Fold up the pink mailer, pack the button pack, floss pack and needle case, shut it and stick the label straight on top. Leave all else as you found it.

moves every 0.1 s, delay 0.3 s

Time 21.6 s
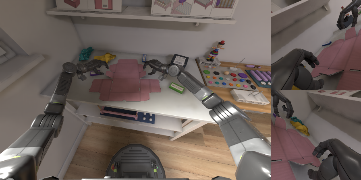C553 R523613383462584538441446560040t515519624i524574625m506574625r490540566l479539560e598590285 L443613383539584538440554441040t515480624i524425625m506426625r490460567l478461559e406601278 E500546

R483502499 L518502499
R479490499 L521490499
R478483499 L522483498
R477483499 L524482499
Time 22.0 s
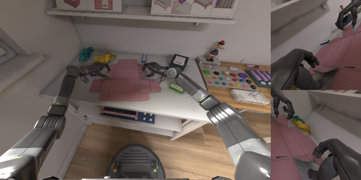C553 R521618383462584538441446560040t515519624i524574625m506574625r490540566l479539560e596593285 L446618383539584538440554441040t515480624i524425625m506426625r490460567l478461559e408603277 E500546

R474486499 L527486499
R470493499 L530492499
R469499499 L531499499
R471507499 L529507499
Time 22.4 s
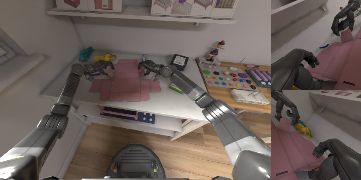C553 R512613383462584538441446560040t515519624i524574625m506574625r490540566l479539560e591592288 L455613383539584538440554441041t515481624i524425625m506426625r490460567l478461559e410604278 E500546

R476512499 L524512499
R483513498 L518514498t501498500
R493508499t502501500 L509508499
R506491499 L495491499t501499500
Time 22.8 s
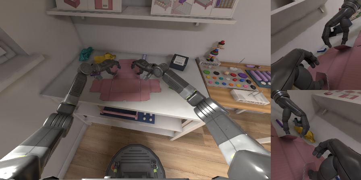C553 R500613383462584538441446560041t514518624i524574625m506574625r490540566l479539560e583593291 L467613383539584538440554441041t514482624i524425625m506426625r490460567l478461559e415605280 E500546

R519473499 L482473499
R530460499 L470460499
R535460495e531480499 L466459496t500501500
R533472477t499500500e538490487 L468472478
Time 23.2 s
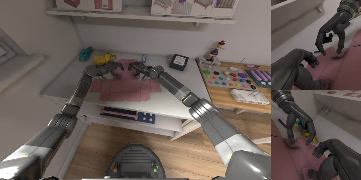C553 R496616383462584538441446560039t515520624i524574625m506574625r490540566l479539560e580595291 L471616383539584538440554441039t515480624i524425625m506426625r490460567l478461559e417606279 E500546

R528488457 L473488457
R525499445 L475499445
R524501444 L475501444
R522510445 L478510446
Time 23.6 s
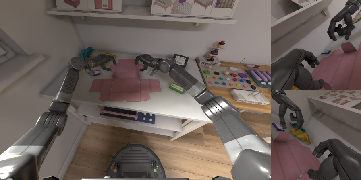C553 R509601379462584539441446560039t516520624i524574625m506574625r490540566l479539560e593589289 L458601380539584538440555441040t515480624i524425625m506426625r490460567l478461559e408601278 E500546

R520519447 L480519448
R520524448 L480524448
R518521452 L482522451
R511514468 L489514467
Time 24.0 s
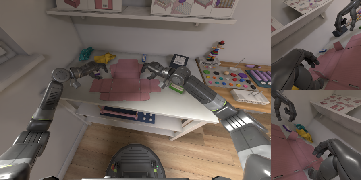C553 R519602358462584539442445560039t515520624i524574625m506574625r490540566l479539560e609593274 L447602358539584539440555442040t515481624i524425625m506426625r490460567l478461559e394606259 E500546

R504505487 L496505487
hold
hold
R500500500 L500500500
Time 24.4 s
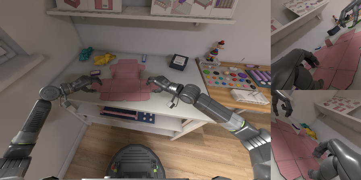C553 R526610340462584539441446560039t515520624i524574625m506574625r490540566l479539560e619594258 L440610340539584538440555442040t515481624i524425625m506426625r490460567l478461559e388607239 E500546

hold
hold
L500500499
R501500500
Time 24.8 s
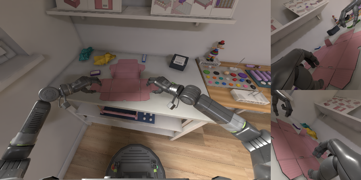C553 R526611339462584538441446560039t515520624i524574625m506574625r490540566l479539560e619594257 L440611339539584538440554441040t515481624i524425625m506426625r490460567l478461559e388607238 E500546

hold
hold
hold
R500513499 L502513499
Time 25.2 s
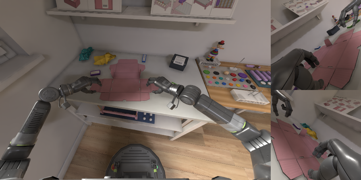C553 R526611339462584538441446560039t515520624i524574625m506574625r490540566l479539560e619594257 L440611339539584538440554441040t515481624i524425625m506426625r490460567l478461559e388607238 E500546

R500524499 L504524498500499500500
R499524499 L505524498
R497513499 L505514499
R495506500 L506506500
R492501500 L508501500
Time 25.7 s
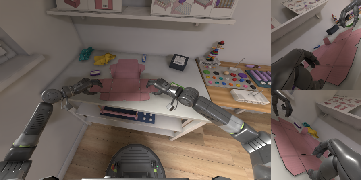C553 R526616339462584538441446560039t515520624i524574625m506574625r490540566l479539560e618596256 L441616339539584538440554441040t515481624i524425625m506426625r490460567l478461559e389609236 E500546

R490499500 L510499500
R490499499 L510499499
R494499499 L507499499
L504499499
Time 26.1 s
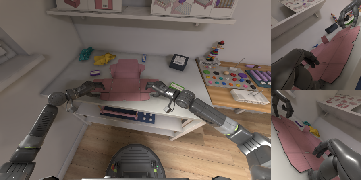C553 R524620339462584538441446560039t515520624i524574625m506574625r490540566l479539560e616599256 L443620339539584538440554441040t515481624i524425625m506426625r490460567l478461559e391611236 E500546

R498498500t504502500 L502498500t504497500
R498495500t505503500 L502495500t505497500
R498492499t506504500 L502492500t506496500
R498489499 L503489499t507495500
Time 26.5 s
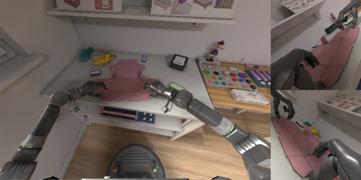C553 R522620339462584539441446560042t511517624i524574625m506574625r490540566l479539560e614600257 L446619339538584538440554441043t511483624i524425625m506426625r490460567l478461559e392611236 E500546

R497487499t507506500 L504487499t507494500
R495484499 L506484499t507493500
R491482499t508507500 L509482499t507492500
R487481499t508508500 L513482499t508491500
